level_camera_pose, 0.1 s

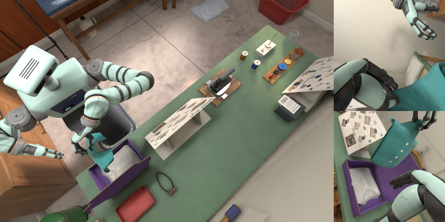R -563 759 101, 5 100 -1, 96 -6 -29, 81, tips 13 -10 103, 18 89 104, 3 90 105. L -342 649 96, 8 81 -58, 74 34 58, 11, tips 12 -24 104, 18 -46 105, 3 -49 105. Base. Camera 1078, -4 93 36, 100 5 0
R359690275505600499596494471081t500500500i500500500m500500500 L414662274508581442574534558011t500500500i500500500m500500500 B500500500

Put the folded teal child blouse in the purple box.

R359690275505600499596495471081 L414662274508581442574534558000t502470486i498520490m501509495 B511474518
